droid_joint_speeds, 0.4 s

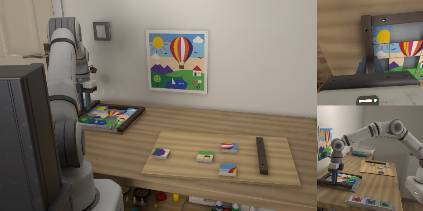R joints -12 52 66 0 61 27, 728 141 47, 0 0 -100, -25 -97 0, 21. Torso joints 428. Base. Camera -669 -313 561, 94 9 -34, 8 -100 -4

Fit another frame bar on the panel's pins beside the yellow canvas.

[0.00, 0.02, 0.01, 0.00, -0.03, 0.00, 0.89, 0.000, 0.000, 0.000, 0.000]
